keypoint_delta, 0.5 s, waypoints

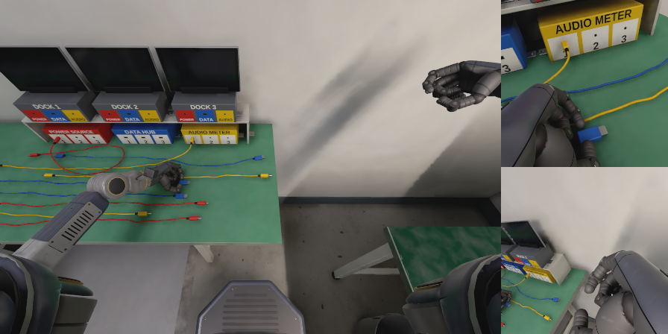R 384 268 374, -81 56 -16, -20 0 98, 11, tips 17 29 107, 18 66 108, 6 43 74, -10 40 66, -22 39 60. L -238 610 373, 50 87 0, 0 0 -100, 8, tips 19 -30 106, 18 -63 108, 6 -43 69, -10 -41 61, -22 -40 55. Base. Head 0 54. Camera 1410, 0 81 59, 100 0 0

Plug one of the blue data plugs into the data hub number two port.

R500500500501500495499500504t500500500i500499500m500500500r500500500l500500500 L501505499499499496499499505t499503501i500500500m500500500r500500500l500500500 B500500500 E499499
